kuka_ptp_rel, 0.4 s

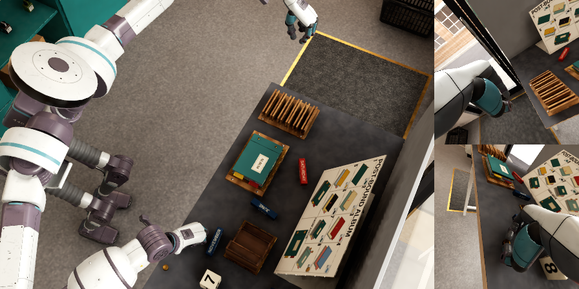R joints 114 77 -76 127 82 -58 12, 625 -265 865, -1 0 -100, 77 64 -1, 3, tips 24 39 133, 27 72 135, 9 54 83. L joints -38 116 101 82 91 -79 5, 819 476 1123, -1 -1 -100, -97 26 0, 2, tips 21 -41 153, 24 -74 155, 9 -54 92. Torso joints 275. Base. Camera 845 -683 2372, -14 47 -87, 97 25 -1

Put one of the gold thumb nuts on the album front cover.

R: PTP_REL {A1 0.97, A2 -0.23, A3 1.20, A4 -0.11, A5 1.44, A6 -1.62, A7 -0.03}
R: GRIP(0.2)
R: SET_thumb({thumb_x 0.2, thumb_y 1.2, thumb_z 0.2})
R: SET_index({index_x 0.3, index_y -1.0, index_z 0.1})
R: SET_middle({middle_x 0.0, middle_y 0.0, middle_z -3.3})
L: GRIP(2.5)
